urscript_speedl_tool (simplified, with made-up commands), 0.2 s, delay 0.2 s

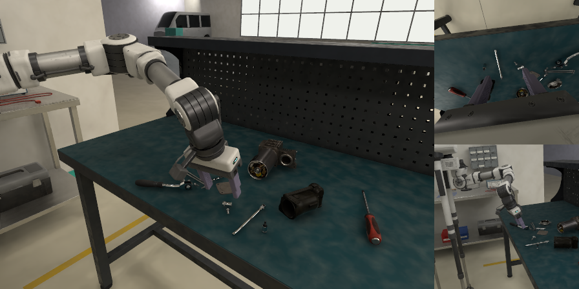R 14 347 554, 23 93 30, -85 3 53, 66. Camera 478, 0 40 92, 100 -1 0

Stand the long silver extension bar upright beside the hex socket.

speedl(in_tool([0.018, -0.027, 0.071, 0.03, -0.19, 0.18]), a=5)
rq_move(102)
